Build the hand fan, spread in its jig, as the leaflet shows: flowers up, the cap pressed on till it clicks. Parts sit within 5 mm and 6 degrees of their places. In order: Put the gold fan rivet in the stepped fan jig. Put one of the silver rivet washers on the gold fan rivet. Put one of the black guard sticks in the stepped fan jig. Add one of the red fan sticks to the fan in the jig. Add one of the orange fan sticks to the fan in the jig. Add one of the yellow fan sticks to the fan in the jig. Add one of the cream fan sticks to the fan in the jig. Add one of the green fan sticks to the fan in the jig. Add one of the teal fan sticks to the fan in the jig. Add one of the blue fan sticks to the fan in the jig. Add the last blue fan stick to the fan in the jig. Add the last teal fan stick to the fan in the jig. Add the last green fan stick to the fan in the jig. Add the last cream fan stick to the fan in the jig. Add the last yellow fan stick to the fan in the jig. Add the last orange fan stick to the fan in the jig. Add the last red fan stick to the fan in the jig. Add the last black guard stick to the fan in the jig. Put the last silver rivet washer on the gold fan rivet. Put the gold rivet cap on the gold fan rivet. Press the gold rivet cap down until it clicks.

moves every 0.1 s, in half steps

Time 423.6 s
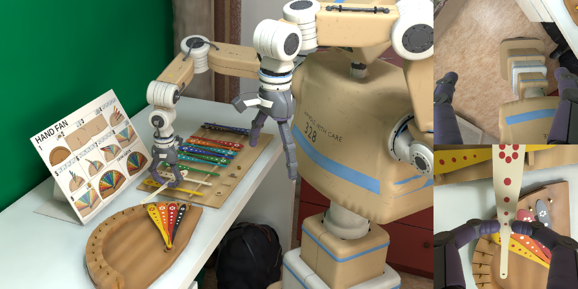C527 R460717600500600500588500452012t500485630i500514630e485624645 L527626484500600500455500590126t500575646i500426647e591563489

R468496391500402502500
R472498394500404500500
R470500393500404500500
R474502404498414502500
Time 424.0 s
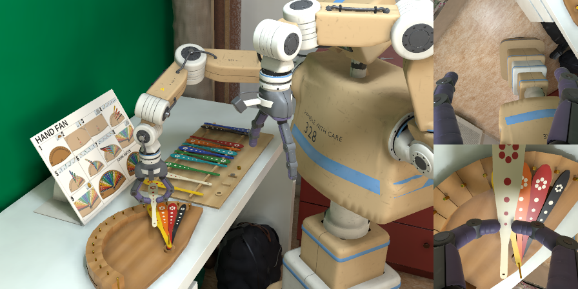C527 R453717578501600501598499519012t500485630i500514630e482624619 L527626484500600500455500590126t500575646i500426647e591563489

R479502421498428502500
R484500442500448502500
R490498464500466502500
R497498483
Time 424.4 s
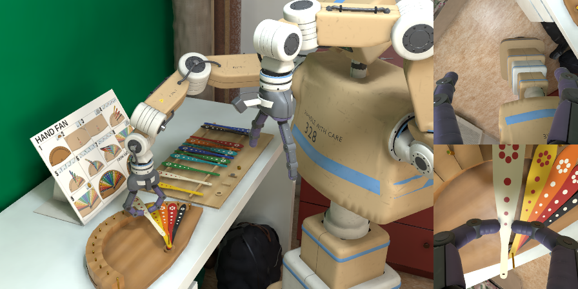C527 R449718567501600500586499552012t500485630i500514630e484625603 L527626484500600500455500590126t500575646i500426647e591563489

R501498496500496502500
hold
R504498503500500502500
hold
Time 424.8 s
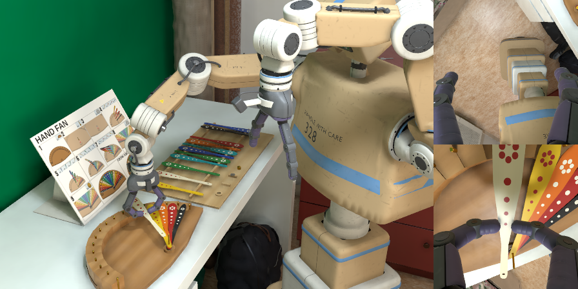C527 R449718567500600500585500552012t500485630i500514630e485625603 L527626484500600500455500590126t500575646i500426647e591563489

hold
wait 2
R504496503
hold
R504498503
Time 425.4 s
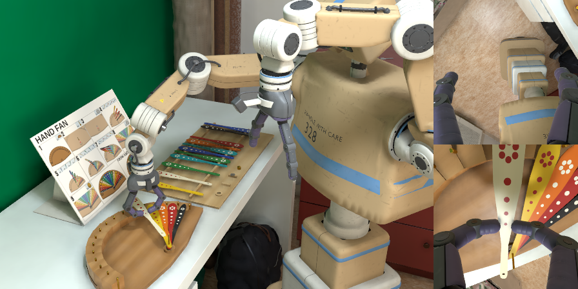C527 R449718567500600500585500552012t500485630i500514630e484625603 L527626484500600500455500590126t500575646i500426647e591563489

hold
hold
hold
R506496503
R509498506
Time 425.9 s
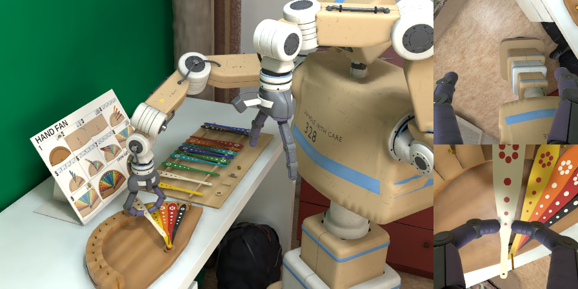C527 R450718567500600500585500552012t500485630i500514630e484625604 L527626484500600500455500590126t500575646i500426647e591563489

R513498506
R513498506
R513498506
R513498506
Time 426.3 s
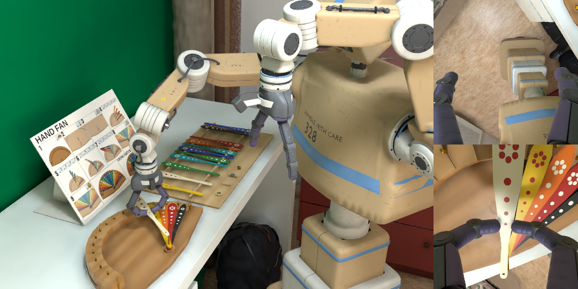C527 R452719569499600500585500552012t500485630i500514630e484624607 L527626484500600500455500590126t500575646i500426647e591563489

R513498506
R513500506
R511500506
R506502503
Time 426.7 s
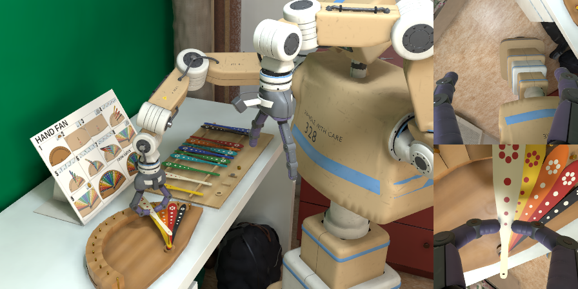C527 R454719570499600500585500552012t500485630i500514630e483624609 L527626484500600500455500590126t500575646i500426647e591563489

R504504501
R504506501
R504506501500502500500
R502508500
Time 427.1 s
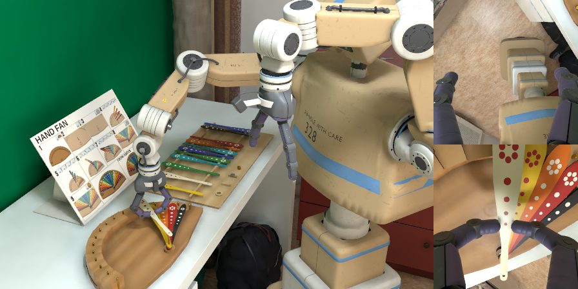C527 R454721570500600500586500551012t500485630i500514630e483625609 L527626484500600500455500590126t500575646i500426647e591563489

R502508498
R502508500
R504508501
R504510501
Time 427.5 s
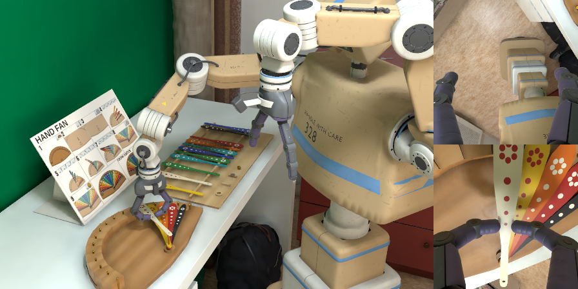C527 R454724570500600500586500551012t500485630i500514630e483627608 L527626484500600500455500590126t500575646i500426647e591563489

R502510500
R502508500
R502508500i500495497
R502510502
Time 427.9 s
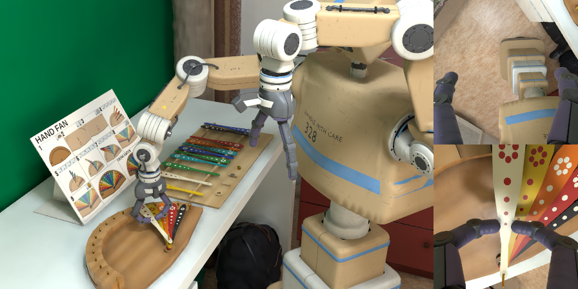C527 R453726570500600500586500551012t500485630i500514630e483629607 L527626484500600500455500590126t500575646i500426647e591563489

R504508503
R504508501
R502506500
R502504500
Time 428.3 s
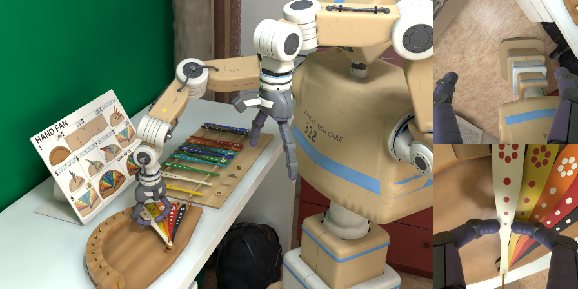C527 R453728570500600500586500551012t500485630i500514630e483630607 L527626484500600500455500590126t500575646i500426647e591563489

hold
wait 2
Rt500502499i500497499
Rt500501500i500499500
Rt500498500i500502500
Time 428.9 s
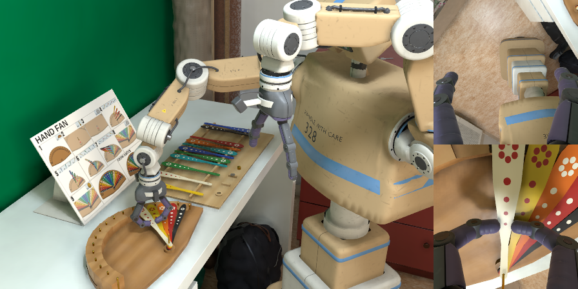C527 R453729570500600500586500551012t500485630i500514630e483631607 L527626484500600500455500590126t500575646i500426647e591563489

Rt500497500i500503500
hold
hold
R504494501
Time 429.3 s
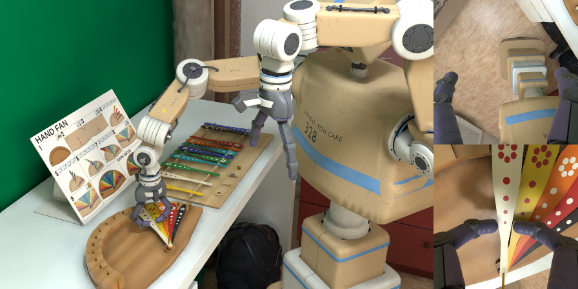C527 R453729570500600500586500551018t500482630i500517630e483631607 L527626484500600500455500590126t500575646i500426647e591563489

R504490501
R505482505500502500500
R509476520500512500500
R515474541500528500500
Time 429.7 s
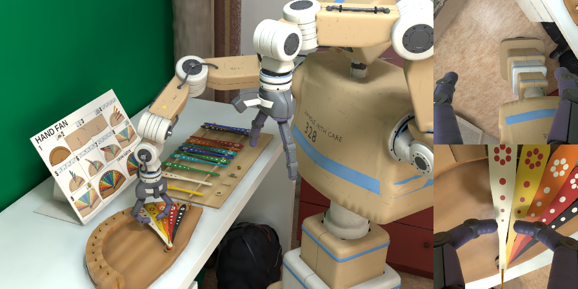C527 R454726571500600500588500548018t500482630i500517630e483628610 L527626484500600500455500590126t500575646i500426647e591563489

R525476569498546500500
R532480597498564498500
R538486618500576498500
R543494629500584498500
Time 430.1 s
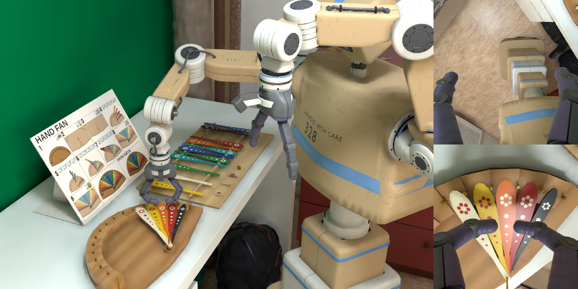C527 R460722590499600500600501507018t500482630i500517630e482627633 L527626484500600500455500590126t500575646i500426647e591563489

R544496631500588498500e533502627
R544498631500590498500
R543498629500588498500
R543498627500586498500
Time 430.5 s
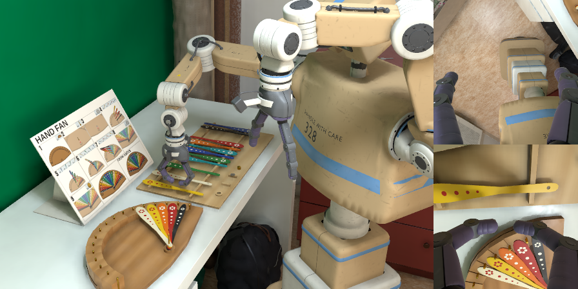C527 R469722618499600499583500445018t500482630i500517630e492628661 L527626484500600500455500590126t500575646i500426647e591563489

R544496631502588498500
R543498627502586498500
R541500625500584498500
R542500623500582498500
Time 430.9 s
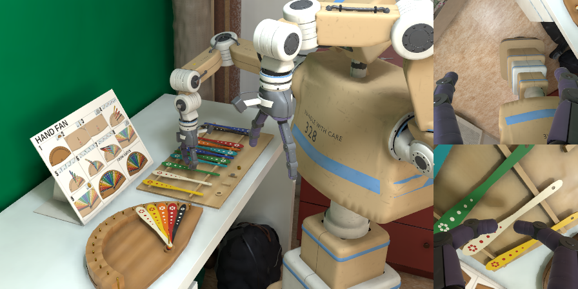C527 R478722646500600499532499405018t500482630i500517630e511632682 L527626484500600500455500590126t500575646i500426647e591563489

R540504619502580500500
R538508610502574500500
R532508597500564500500
R527506578502552500500
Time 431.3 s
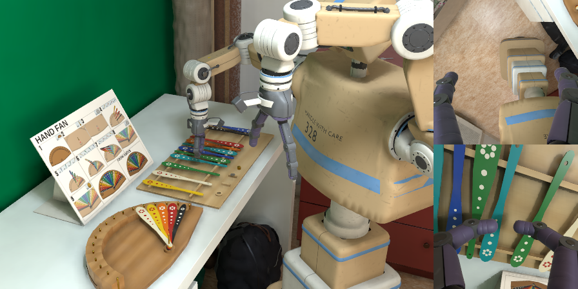C527 R485724670500600499479499402018t500482630i500517630e529634692 L527626484500600500455500590126t500575646i500426647e591563489

R519504554502538498500
R511500530502520500500
R506498513502508500500
hold
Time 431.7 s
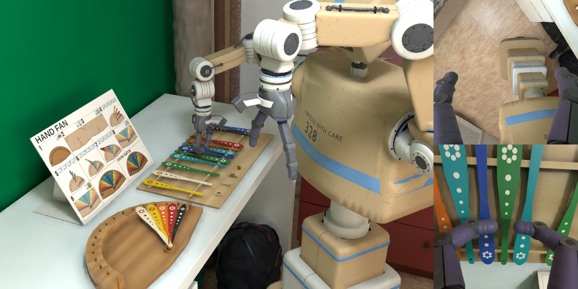C527 R488725678500600500460500408018t500482630i500517630e534634693 L527626484500600500455500590126t500575646i500426647e590563489

hold
hold
hold
R501496496
hold
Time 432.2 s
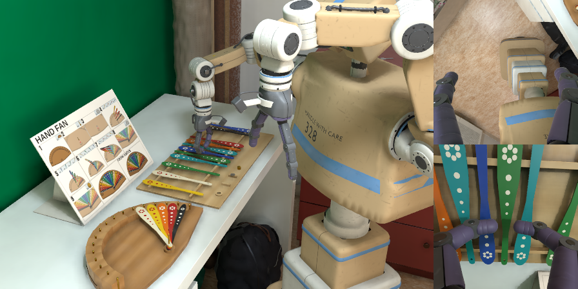C527 R488725678500600500460500408018t500482630i500517630e534634693 L527626484500600500455500590126t500575646i500426647e591563489

R501496496
hold
hold
R504504501
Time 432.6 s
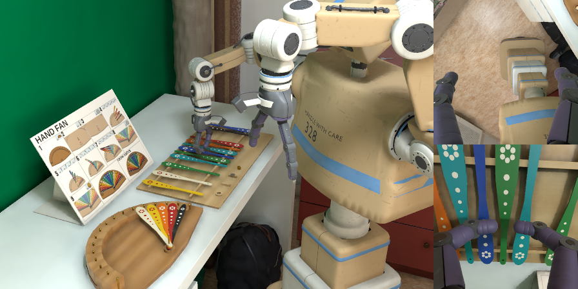C527 R487725678500600500461500408018t500482630i500517630e533634693 L527626484500600500455500590126t500575646i500426647e591563489

R504510501
R504516499
R502520498
R502520500
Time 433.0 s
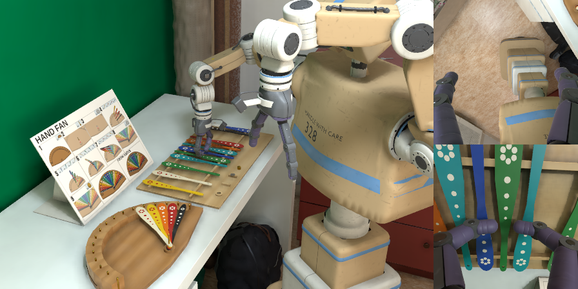C527 R488729678500600500461500408018t500482630i500517630e532634693 L527626484500600500455500590126t500575646i500426647e591563489

R502516500
R502512498
R502508498
hold
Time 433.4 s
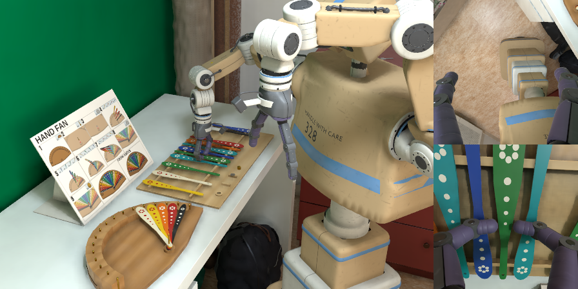C527 R488733678500600500461500408018t500482630i500517630e531634692 L527626484500600500455500590126t500575646i500426647e591563489

Ri500501501
hold
Rt500499501
R502500500t500505501i500496501
R504502501
R504502501i500496501
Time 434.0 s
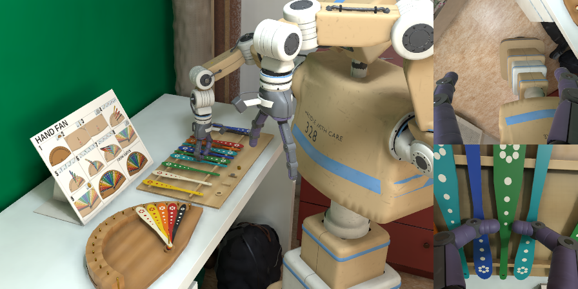C527 R488733678500600500461500408013t500486630i500515630e531634692 L527626484500600500455500590126t500575646i500426647e590563489

R504502503t500499500i500499500
Rt500501499i500496498
Rt500501498i500495497
Rt500502499i500495498
R504496501
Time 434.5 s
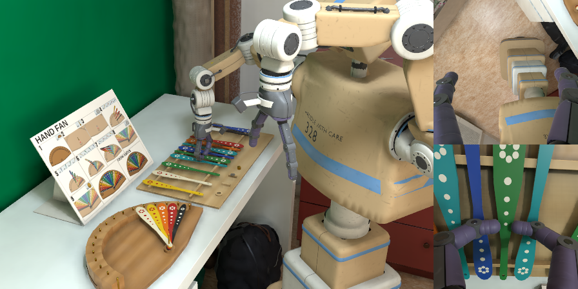C527 R488733678500600500461500408012t500485629i500514630e531634692 L527626484500600500455500590126t500575646i500426647e590563489

R503488496500498500500
R497474483500488500500
R490462464500476500500
R481456434500456500500
